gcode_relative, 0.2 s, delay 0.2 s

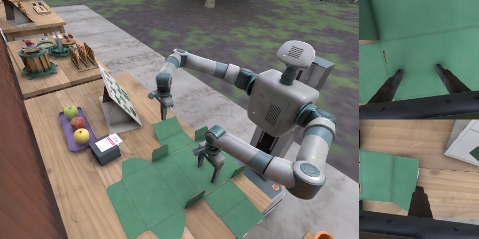R 585 -351 75, 0 -2 -100, -1 -100 2, 0. L 579 55 15, 0 0 -100, 0 -100 0, 95. Base. Camera 1054 446 868, -45 -61 -66, -83 56 5

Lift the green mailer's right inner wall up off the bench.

T1 G91 G1 X-0.5 Y-26.1 Z-10.9
T2 G91 G1 X0.0 Y0.4 Z0.0 A0.0 B0.0 C0.0 S96.0
